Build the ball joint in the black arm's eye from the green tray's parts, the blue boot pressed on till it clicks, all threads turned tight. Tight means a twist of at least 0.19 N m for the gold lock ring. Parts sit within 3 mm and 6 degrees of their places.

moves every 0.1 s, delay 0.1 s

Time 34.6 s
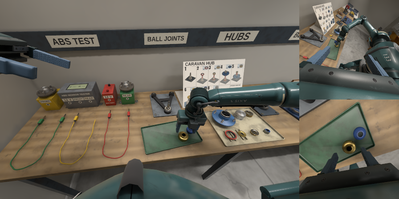C542 R544620325500600500600500494070e610538297 L450525304591541507520471406110e378563261

R501527500
R501522500
R500516500
R500509500
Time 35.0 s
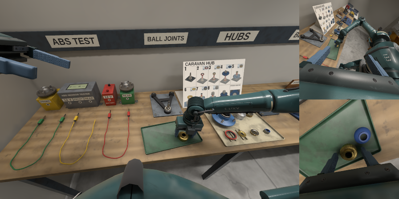C542 R545630325500600500600500495070e608543298 L450525304591541507520471406110e378563261

hold
hold
hold
R500500500500500500460
R500500500500500500460
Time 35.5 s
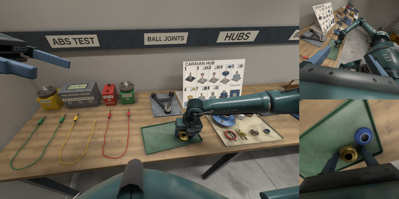C542 R545632325500600500600500495070e608544299 L450525304591541507520471406110e378563261

R500500500500500500460
R500500500499500500460
R500500500499500500490
R500500500500500500490
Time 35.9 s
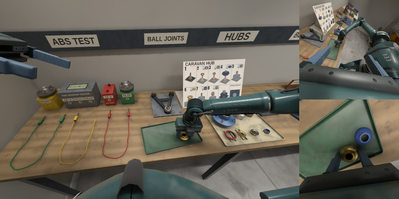C542 R545632325500600500600500495052e608544299 L450525304591541507520471406110e378563261

R500494500500498500490
R500484500500496500500
R499471501500493500500e505484497
R499459501500490500500e506478495 Le500501500
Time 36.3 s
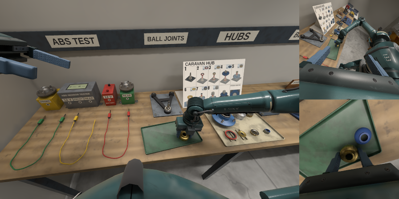C542 R545629325500600500600500497051e608543298 L450525304591541507520471406110e378563261

R499455506500485500500
R498459515500479500500
R496470525500475500500
R495483532500473500500
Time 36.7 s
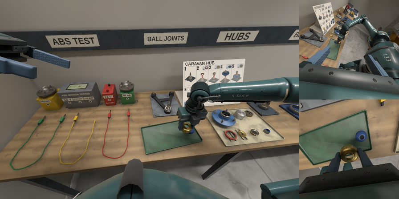C542 R544612328500600500598500518051e610535297 L450525304591541507520471406110e378563262

R495493535501472500500
R495496536501471500500
R495496536501471500500
R495496536500471501500
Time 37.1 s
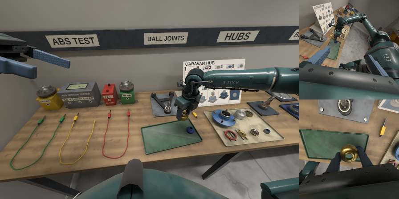C542 R542607342500600500583500555051e604534302 L450525304591541507520471406110e378563262

R495496537500472501500e479500514
R494497540501473500500e475498515
R494498537501476500500e475500514
R495499530501482500500e479503511
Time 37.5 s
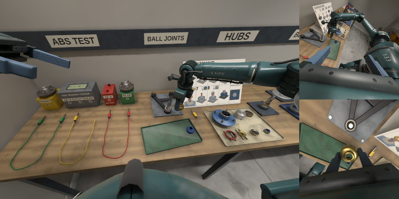C542 R540605357500600499555501583051e595534308 L450525304591541507520471406110e378563262

R498499519501489500500e488504506
R499500509
R500500502
hold
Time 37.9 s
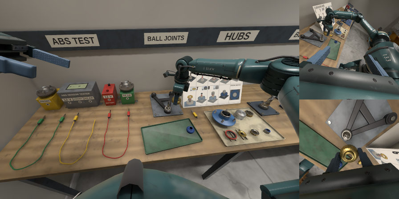C542 R538605366500600500539500592051e588535311 L450525304591541507520471406110e378563262

hold
R489499504
R478500508
R475507509
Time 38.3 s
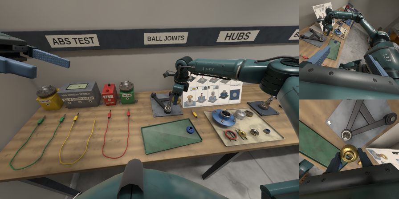C542 R537605367500600500539500592051e587535312 L450525304591541507520471406110e378563262

R481516508
R491523504
R497526501
R500526500
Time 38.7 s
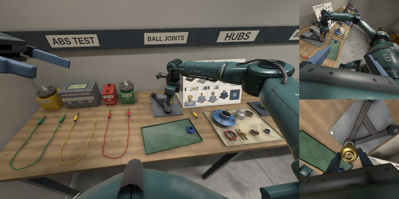C542 R529610370500600500539500592051e579539315 L450525304591541507520471406110e378563262

R500522500
R501516500
R501512500
R500509500
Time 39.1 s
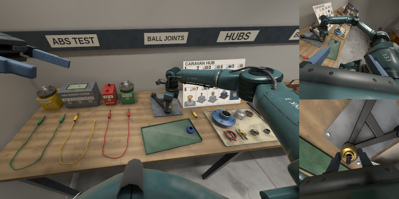C542 R529620370500600500539500592051e577544315 L450525304591541507520471406110e378563262

R500508500
R500505500
hold
hold
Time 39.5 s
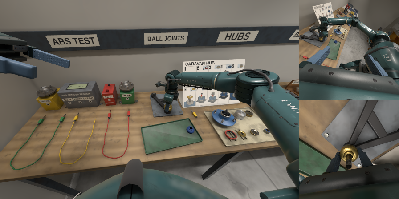C542 R529623370500600500539500592051e577545316 L450525304591541507520471406110e378563262

R501502501500506500500
R501502501500514500500
R501502501500529500500
R501502501500543500500
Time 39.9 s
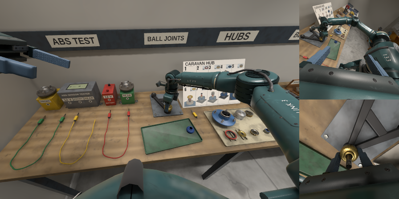C542 R529623370500600500547500588051e577545316 L450525304591541507520471406110e378563262

R501502501500551500500
R501502501500553500500e499498501
R501502501499553500500
R501502501499552500500
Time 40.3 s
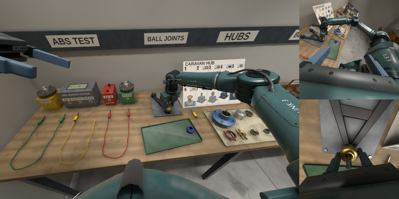C542 R529623370500600500591500541051e577545316 L450525304591541507520471406110e378563262

R501502501499552500500
R501502501500553500500
R501502501500553499500
R501502501499553499500e496495501
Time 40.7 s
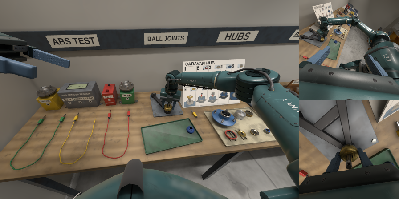C542 R529623370500600500595500468051e577544316 L450525304591541507520471406110e378563262

R501502501499553499500
R501502501499553499500
R501502501499552499500
R501502500499552499500
